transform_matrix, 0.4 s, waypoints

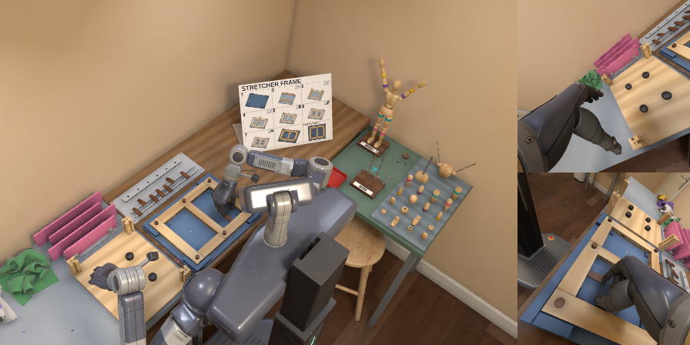R 382 -222 18, -16 -9 -98, 1 100 -9, 12, tips 15 28 124, 15 67 126, 6 43 74, -10 41 66, -22 39 60. L 349 321 202, 0 0 -100, -100 0 0, 96, tips 15 12 123, 21 -106 124, 4 -106 125, -13 -107 122, -28 -104 102. Base. Camera -335 659 1571, 37 -54 -76, -76 -64 9
right matrix: -0.988 0.010 -0.155 0.382 0.024 0.996 -0.088 -0.222 0.154 -0.090 -0.984 0.018; gripper: 0.012; thumb: 0.015 0.028 0.124; index: 0.015 0.067 0.126; middle: 0.006 0.043 0.074; ring: -0.010 0.041 0.066; little: -0.022 0.039 0.060
left matrix: 0.000 -1.000 -0.004 0.349 -1.000 0.000 -0.002 0.321 0.002 0.004 -1.000 0.202; gripper: 0.096; thumb: 0.015 0.012 0.123; index: 0.021 -0.106 0.124; middle: 0.004 -0.106 0.125; ring: -0.013 -0.107 0.122; little: -0.028 -0.104 0.102
base: 0.000 0.000 0.000

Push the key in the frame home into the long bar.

right matrix: -0.987 0.002 -0.163 0.370 0.016 0.996 -0.090 -0.221 0.163 -0.091 -0.982 0.018; index: 0.015 0.066 0.126; middle: 0.007 0.043 0.074; little: -0.021 0.039 0.060
left matrix: 0.000 -1.000 -0.003 0.348 -1.000 0.000 -0.002 0.321 0.002 0.003 -1.000 0.203
